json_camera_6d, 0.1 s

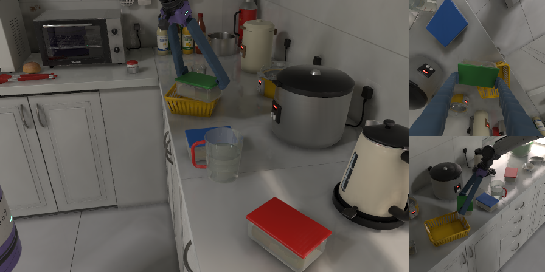R -6 -211 1238, 27 57 78, -83 -27 49, 153. Camera 595, 0 -87 -49
{"arm": {"position": [-0.006, -0.211, 1.238], "rotation": [-0.490, 0.778, -0.394, -0.827, -0.272, 0.491], "gripper": 0.153}}

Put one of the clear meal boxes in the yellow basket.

{"arm": {"position": [-0.007, -0.225, 1.256], "rotation": [-0.586, 0.743, -0.323, -0.741, -0.331, 0.584], "gripper": 0.143}}
